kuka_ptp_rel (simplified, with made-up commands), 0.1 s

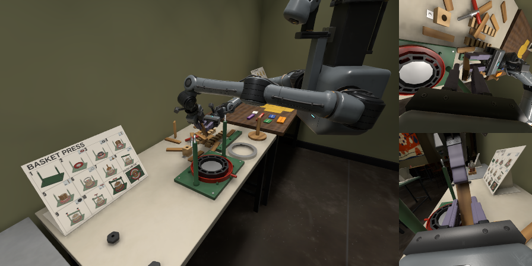R joints 65 60 -92 99 7 25 -111, 575 -132 190, 42 90 -11, 91 -42 0, 29. L joints 100 -8 -111 34 -67 57 -61, 593 -91 233, -24 -53 -81, -34 -74 59, 30. Torso joints 349. Base. Camera 516 904 664, 7 -90 -44, -100 -7 -2

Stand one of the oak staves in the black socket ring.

R: GRIP(0.0)
L: PTP_REL {A1 -0.03, A2 -0.04, A3 0.01, A4 0.00, A5 0.00, A6 -0.05, A7 0.03}
L: GRIP(0.0)
